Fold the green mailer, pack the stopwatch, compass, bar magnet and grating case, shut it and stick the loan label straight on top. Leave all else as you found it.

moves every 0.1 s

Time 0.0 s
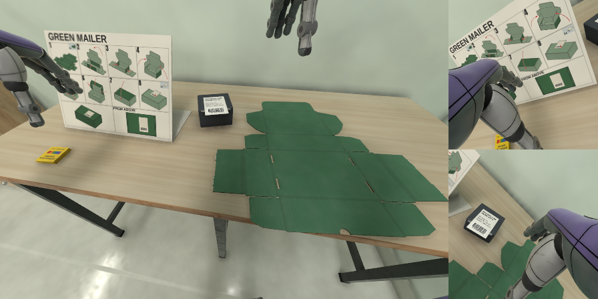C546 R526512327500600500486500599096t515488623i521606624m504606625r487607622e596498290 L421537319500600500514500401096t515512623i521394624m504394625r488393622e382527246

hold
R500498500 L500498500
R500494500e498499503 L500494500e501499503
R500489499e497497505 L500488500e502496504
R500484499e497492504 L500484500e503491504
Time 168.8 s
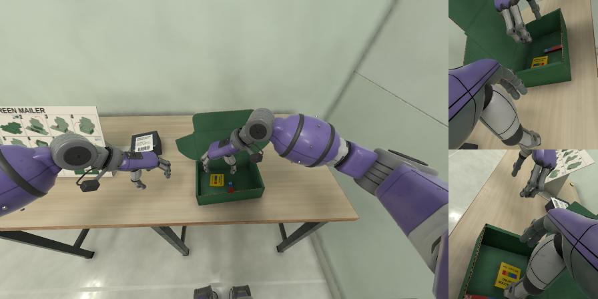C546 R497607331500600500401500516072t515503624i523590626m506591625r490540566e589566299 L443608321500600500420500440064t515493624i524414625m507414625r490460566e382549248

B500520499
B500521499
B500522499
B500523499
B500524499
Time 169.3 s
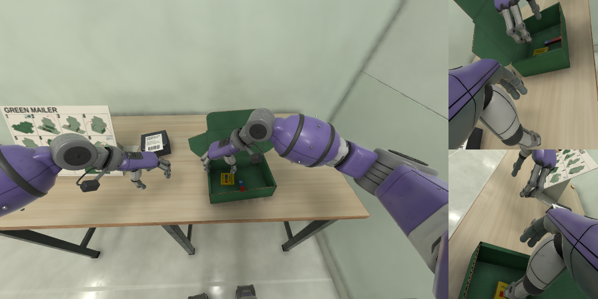C546 R497607331500600500401500516072t515503624i523590626m506591625r490540566e590566299 L443608321500600500420500440064t515493624i524414625m507414625r490460566e382549248

B500526499
B499526498
B499527498
B500528499
B500529499
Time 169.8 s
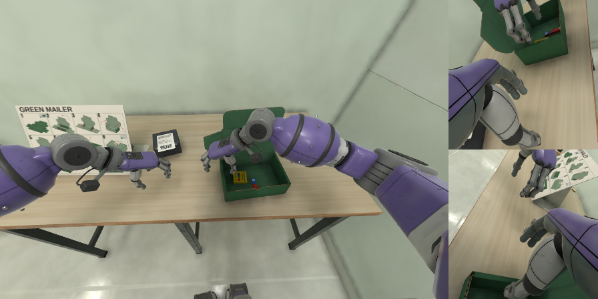C546 R497607331500600500401500516072t515503624i523590626m506591625r490540566e590566299 L443608321500600500420500440064t515493624i524414625m507414625r490460566e382549248

B500530498
B500531498
B500532498
B499532498
B499533498
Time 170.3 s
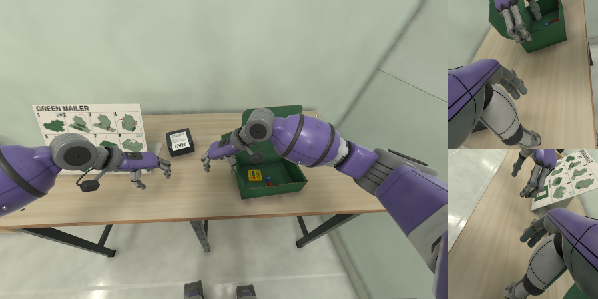C546 R498607331500600500401500516072t515503624i523590626m506591625r490540566e590566299 L444608320500600500420500440064t515493624i524414625m507414625r490460566e383549248

L500500500 B500534499
B500535499
B500535498
B500535498
B500536498
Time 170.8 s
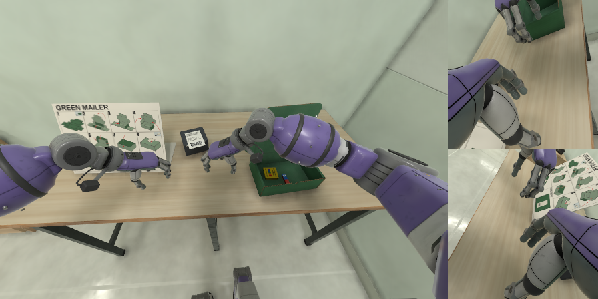C546 R497607331500600500401500516072t515503624i523590626m506591625r490540566e590566299 L443608321500600500420500441064t515493624i524414625m507414625r490460566e383549248

B499537498
B499537498
B500538498
B500539498
B500540498
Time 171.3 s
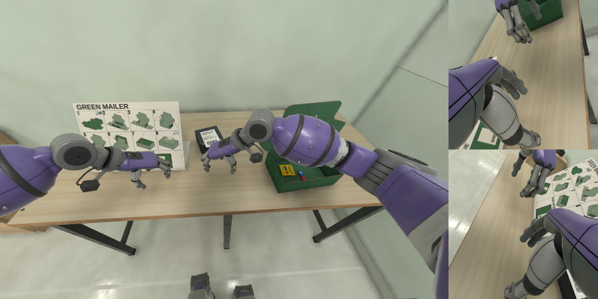C546 R497607331500600500401500516072t515503624i523590626m506591625r490540566e588566299 L443608321500600500420500440064t515493624i524414625m507414625r490460566e381549248

B500539498
B500540497
B499540497
B499541498
B499541498
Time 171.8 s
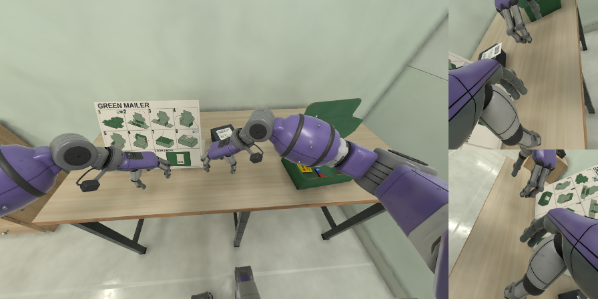C546 R497607331500600500401500516072t515503624i523590626m506591625r490540566e591566299 L443608321500600500420500440064t515493624i524414625m507414625r490460566e383549248

B500540498
B500541498
B500541498
B500541498
B500541498
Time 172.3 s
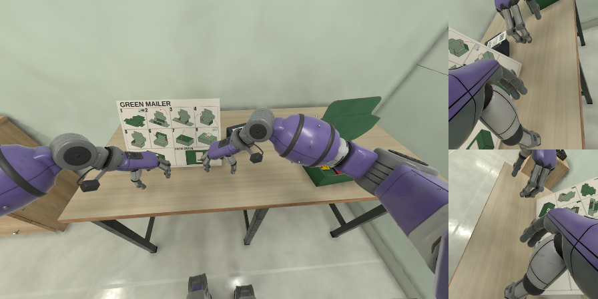C546 R497607331500600500401500516072t515503624i523590626m506591625r490540566e591566299 L443608321500600500420500441064t515493624i524414625m507414625r490460566e384549248

B499542497
B499541497
B500541498
B500541498
B500542498
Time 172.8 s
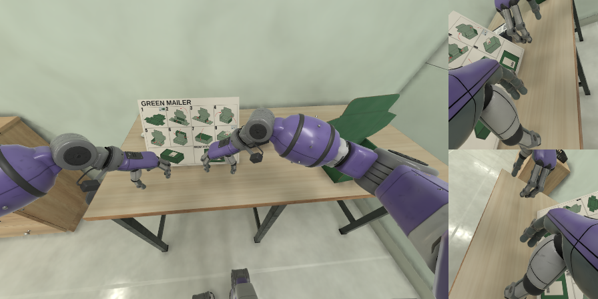C546 R497607331500600500401500516072t515503624i523590626m506591625r490540566e590566299 L443608321500600500420500440064t515493624i524414625m507414625r490460566e383549248

B499541498
B499541498
B500541498
B500540498
B500539498
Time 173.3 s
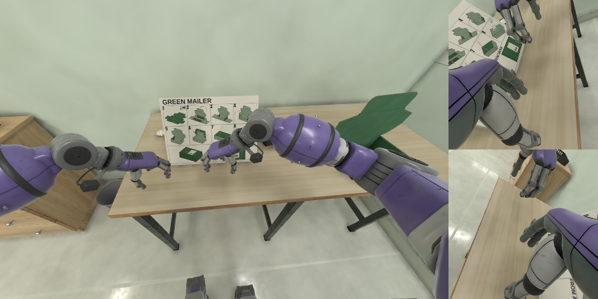C546 R498607331500600500401500516072t515503624i523590626m506591625r490540566e589566299 L444608321500600500420500441064t515493624i524414625m507414625r490460566e381549248

B500539498
R500500500 B499539498
B499539498
B500539498
B500538497
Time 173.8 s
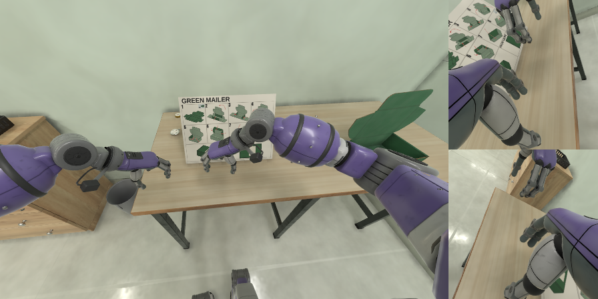C546 R497607331500600500401500516072t515503624i523590626m506591625r490540566e590566299 L443608321500600500420500440064t515493624i524414625m507414625r490460566e383549248

B500536498
B500535498
B499536498
B499535498
B500535498
